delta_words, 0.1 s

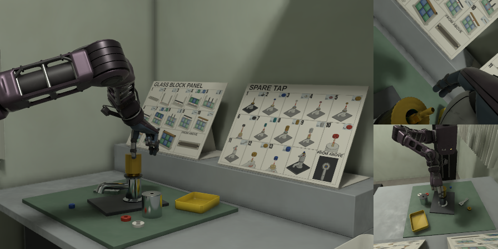R -129 236 1289, 0 100 0, 64 0 77, 68, tips 11 -1 104, 20 80 106, 5 80 105, -8 34 55, -18 32 50. Camera 1202, 0 11 99, 100 -1 0

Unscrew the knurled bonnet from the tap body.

R left 8 down 2 near 9 tipaway 0 close 5t502502501i500496500m500495500r500500500l500500500
